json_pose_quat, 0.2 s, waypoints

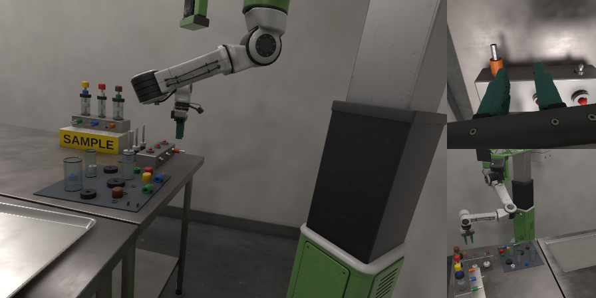R 733 69 127, 0 0 -100, -85 53 0, 35. Base. Camera -314 545 373, 79 -56 -24, -55 -83 12
{"arm": {"position": [0.733, 0.069, 0.127], "rotation": [0.002, -0.485, 0.875, -0.001], "gripper": 0.035}, "base": [0.000, 0.000, 0.000]}

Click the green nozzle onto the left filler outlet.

{"arm": {"position": [0.692, 0.100, 0.124], "rotation": [0.003, -0.565, 0.825, 0.000]}}
